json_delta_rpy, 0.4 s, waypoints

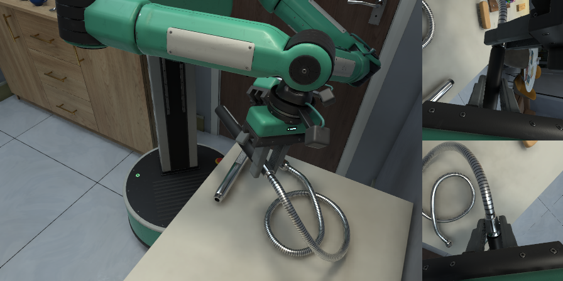R 695 55 185, 1 -20 -98, 12 -97 20, 23. L 622 49 185, 50 -70 -51, 2 -58 81, 24. Camera 1063 -138 605, -73 19 -66, 25 97 1

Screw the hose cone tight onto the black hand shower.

{"right": {"position": {"x": -0.9, "y": -1.4, "z": 1.7}, "rotation": {"roll": -14.4, "pitch": -1.9, "yaw": -1.9}, "grip": 0.35}, "left": {"position": {"x": 0.1, "y": -1.3, "z": 0.7}, "rotation": {"roll": -0.1, "pitch": -0.1, "yaw": -0.9}, "grip": 0.00}}
